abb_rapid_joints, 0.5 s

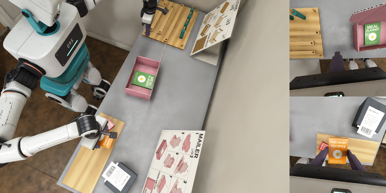R joints 121 63 -112 106 -75 92 -137, 430 -331 127, 0 -1 -100, -5 -100 1, 76. L joints 96 62 -74 104 -82 110 -133, 430 329 162, 0 0 -100, 7 -100 0, 0. Torso joints 351. Base. Camera 629 -389 959, -9 37 -92, 94 34 5
T_ROB_R: MoveAbsJ [121.1,62.8,-112.2,105.6,-75.5,92.2,-136.7], vmax, fine, tool0;
T_ROB_R: g_MoveTo 76.5;
T_ROB_L: MoveAbsJ [95.9,62.2,-74.5,103.5,-82.3,109.5,-133.2], vmax, fine, tool0;
T_ROB_L: g_MoveTo 0.0;
Set_torso [351.2];
Set_base [0.0,0.0,0.0];

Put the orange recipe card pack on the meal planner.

T_ROB_R: MoveAbsJ [118.3,43.2,-110.4,101.1,-70.2,85.9,-125.3], vmax, fine, tool0;
T_ROB_R: g_MoveTo 66.6;
T_ROB_L: MoveAbsJ [95.9,62.3,-74.5,103.5,-82.3,109.5,-133.2], vmax, fine, tool0;
T_ROB_L: g_MoveTo 0.3;
